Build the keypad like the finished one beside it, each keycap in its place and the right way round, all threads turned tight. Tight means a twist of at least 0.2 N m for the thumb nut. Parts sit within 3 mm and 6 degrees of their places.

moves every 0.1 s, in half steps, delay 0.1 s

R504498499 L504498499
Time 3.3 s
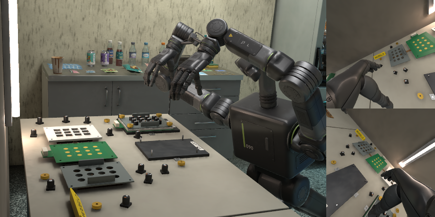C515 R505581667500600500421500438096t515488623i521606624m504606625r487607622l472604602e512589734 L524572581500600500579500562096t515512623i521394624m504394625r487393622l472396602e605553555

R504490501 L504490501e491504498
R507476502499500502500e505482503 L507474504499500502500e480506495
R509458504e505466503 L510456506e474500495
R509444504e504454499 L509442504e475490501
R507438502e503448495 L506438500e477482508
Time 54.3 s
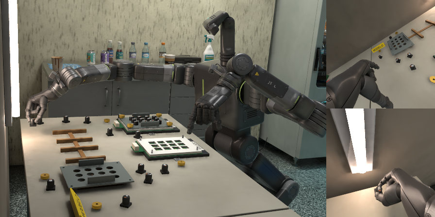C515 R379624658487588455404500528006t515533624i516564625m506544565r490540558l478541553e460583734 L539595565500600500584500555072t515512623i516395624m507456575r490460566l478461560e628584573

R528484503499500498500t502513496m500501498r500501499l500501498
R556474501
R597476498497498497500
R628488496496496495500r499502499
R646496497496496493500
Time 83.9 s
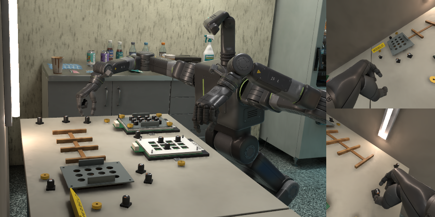C515 R423630714515597478416500445018t515524625i515571625m506544574r490540566l479539559e483580801 L539595565500600500583500555018t515476624i515429625m506457574r490460566l479461560e633575575

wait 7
R498498501
hold
hold
hold
R502520499500498500500t500504500i500499501
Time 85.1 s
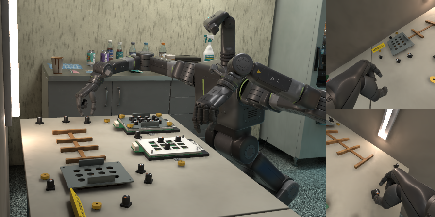C515 R423630714514597478416500445018t515524625i515571625m506544574r490540566l479539559e483580801 L539595565500600500583500555018t515476624i515429625m506457574r490460566l479461560e633575575

R500538500t500506500i500493501
R500534500t500506500i500490500
R500510500499500502500t500505500i500493500
Rt500502499i500496499
Rt500507498i501492498m500500499r500500499l500500499
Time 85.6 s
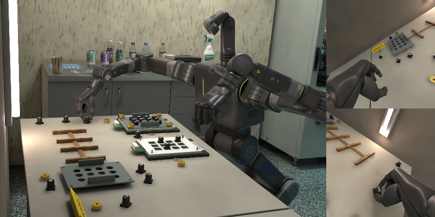C515 R423636714514597478417500445009t515530625i515563626m507544574r490540566l479539559e482581801 L539595565500600500583500555018t515476624i515429625m506457574r490460566l479461560e633575575

Rt501512496i502487495m500500497r500500497l500500497
R500494500t501514496i502486495l501500497
R500476500m500500497r500500497
R500454500t501514496m500500497r500500497l501501498
R502442499m500500497l500500498
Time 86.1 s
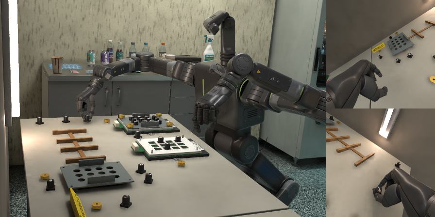C515 R422631714514597478417499445007t515531624i515561625m507544570r490540562l479539556e483580801 L539595565500600500583500555018t515476624i515429625m506457574r490460566l479461560e633575575

R502446501m500500497r500500497l500500498
R502464499t502514496m500500497l500500498
Rm500500497r500501497l500501498
hold
Rm500500497l500501498
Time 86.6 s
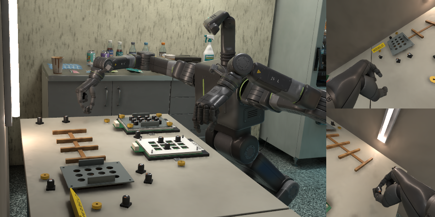C515 R423624714514597478417499445007t515531624i515561625m507544565r490541558l479540553e483579801 L539595565500600500583500555018t515476624i515429625m506457574r490460566l479461560e633575575

Rr500501499
R508492492499504498500
R523478477499510496500
R546474450501518496500m500501499r499501499l500501499
R572482422501526496500e480476472
R590494403500528494500e466464453
